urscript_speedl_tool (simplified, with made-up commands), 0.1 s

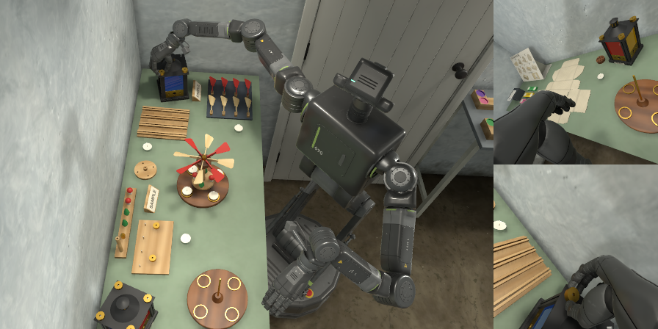R -230 1345 1413, 1 100 1, -94 1 -35, 16, tips 14 32 123, 24 63 125, 6 62 125, -10 40 61, -21 40 55. L 222 1235 433, 0 100 0, 74 0 67, 96, tips 15 12 123, 21 -106 124, 4 -106 125, -13 -107 122, -28 -104 102. Base. Camera 1521, 8 81 57, 99 -10 0

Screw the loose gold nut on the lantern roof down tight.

right: speedl(in_tool([0.002, 0.009, -0.002, 0.00, -0.02, 1.25]), a=5)
right: rq_move(252)
right: set_thumb([0.008, 0.023, -0.011])
right: set_index([0.004, -0.010, -0.007])
right: set_middle([-0.009, -0.008, -0.009])
right: set_ring([0.001, 0.010, -0.013])
right: set_little([0.000, 0.005, -0.012])
left: speedl(in_tool([0.000, 0.000, 0.000, 0.00, 0.00, 0.00]), a=5)
left: rq_move(0)
left: set_thumb([0.000, 0.000, 0.000])
left: set_index([0.000, 0.000, 0.000])
left: set_middle([0.000, 0.000, 0.000])
left: set_ring([0.000, 0.000, 0.000])
left: set_little([0.000, 0.000, 0.000])
set_base([0.000, 0.000, 0.00])
